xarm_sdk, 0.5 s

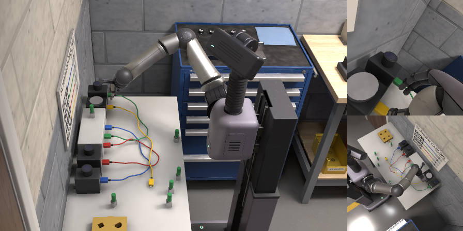R 516 -354 121, 29 -1 -96, -3 -100 0, 34, tips 12 16 105, 20 62 105, 6 63 105, -8 34 55. Base. Camera 395 1215 1311, -8 -76 -64, -100 6 5
arm.set_servo_cartesian([515.6, -353.7, 121.0, 179.8, -17.1, -1.9])
arm.set_gripper_position(357)
arm.move_thumb(12.4, 16.0, 104.6)
arm.move_index(20.2, 62.2, 105.0)
arm.move_middle(5.7, 62.7, 104.7)
arm.move_ring(-8.4, 33.8, 55.0)
base.move(0.0, 0.0, 0.0)

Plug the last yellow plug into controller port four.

arm.set_servo_cartesian([512.7, -355.5, 121.8, 179.8, -17.2, -1.9])
arm.set_gripper_position(358)
arm.move_thumb(12.4, 15.9, 104.7)
arm.move_index(20.2, 62.8, 105.0)
arm.move_middle(6.1, 63.2, 104.7)
arm.move_ring(-8.6, 33.9, 54.7)
base.move(-76.0, -42.1, 0.1)
